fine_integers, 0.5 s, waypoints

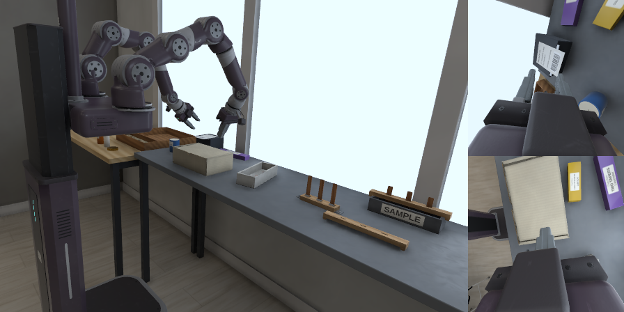R 514 -94 172, -2 46 -89, 100 6 0, 0. L 612 235 161, 76 7 -65, -65 -7 -76, 43. Base. Camera -382 -1111 445, 67 69 -26, 73 -68 6
51423,-9404,17172,-18953,-20064,-4607,0,61152,23462,16130,-17795,16105,-7460,4292,0,0,0

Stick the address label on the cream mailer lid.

51423,-9404,17172,-19066,-20025,-4635,8,64116,23698,9530,-18127,16392,-7167,4804,-26,49,3
